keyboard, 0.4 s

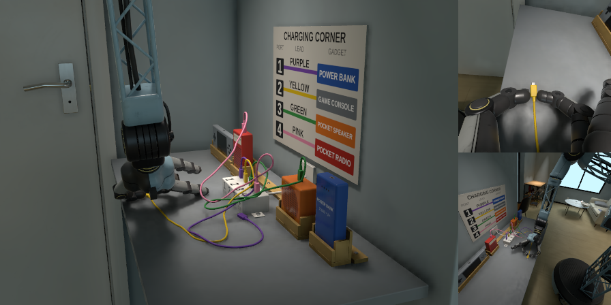R -201 383 1038, -15 67 73, 95 -10 28, 10, tips 0 -20 158, 30 125 157, 0 14 160, -30 128 154. Camera 393, -1 27 96, 100 2 0

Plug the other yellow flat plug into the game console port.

> x10 thumb 0 0 -2 index 0 -1 1 middle 0 -3 -2
